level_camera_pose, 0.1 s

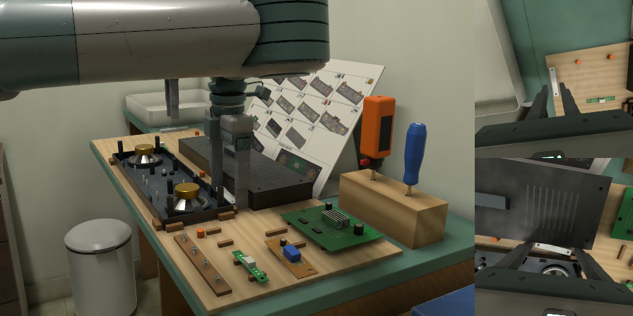R -20 344 836, 0 100 0, 44 0 -90, 106. L -206 300 1385, 0 100 0, 43 0 -90, 30. Base. Camera 1167, 0 31 95, 100 1 0
R495586459500600500544500410106 L449575596500600500543500410030 B500500500

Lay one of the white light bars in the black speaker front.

R495586459500600500544500410082
